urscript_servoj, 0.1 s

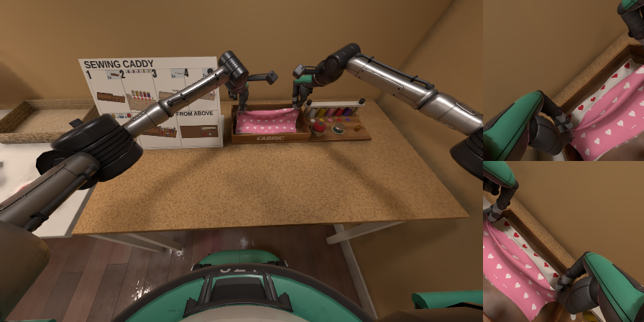R joints 79 46 -74 79 66 -57 21, 646 -233 909, -4 0 -100, 97 22 -4, 0, tips 16 34 124, 22 45 124, 7 44 125, -10 43 56, -22 42 51. L joints 74 8 -68 65 35 -69 46, 650 -26 897, 0 0 -100, -99 13 0, 0, tips 17 -32 124, 24 -45 124, 7 -44 124, -11 -43 56, -22 -42 51. Torso joints 253. Base. Camera 126 -3 1294, 57 -2 -82, -4 -100 0
servoj([1.3776, 0.8072, -1.2927, 1.3701, 1.1528, -1.0014, 0.3714]) # right
rq_move(255) # right
set_thumb([0.016, 0.034, 0.124]) # right
set_index([0.022, 0.045, 0.124]) # right
set_middle([0.007, 0.044, 0.125]) # right
set_ring([-0.010, 0.043, 0.056]) # right
set_little([-0.022, 0.042, 0.051]) # right
servoj([1.2928, 0.1463, -1.1793, 1.1294, 0.6175, -1.2128, 0.8088]) # left
rq_move(255) # left
set_thumb([0.017, -0.032, 0.124]) # left
set_index([0.024, -0.045, 0.124]) # left
set_middle([0.007, -0.044, 0.124]) # left
set_ring([-0.011, -0.043, 0.056]) # left
set_little([-0.022, -0.042, 0.051]) # left
set_torso([0.253])
set_base([0.000, 0.000, 0.0000])

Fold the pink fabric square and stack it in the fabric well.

servoj([1.3647, 0.7944, -1.2941, 1.3480, 1.1309, -0.9623, 0.3674]) # right
set_thumb([0.017, 0.055, 0.117]) # right
set_index([0.020, 0.037, 0.120]) # right
set_middle([0.005, 0.037, 0.120]) # right
set_little([-0.021, 0.042, 0.051]) # right
servoj([1.2890, 0.1364, -1.1838, 1.1057, 0.5971, -1.1890, 0.8179]) # left
set_thumb([0.017, -0.052, 0.117]) # left
set_index([0.020, -0.038, 0.120]) # left
set_middle([0.005, -0.037, 0.120]) # left
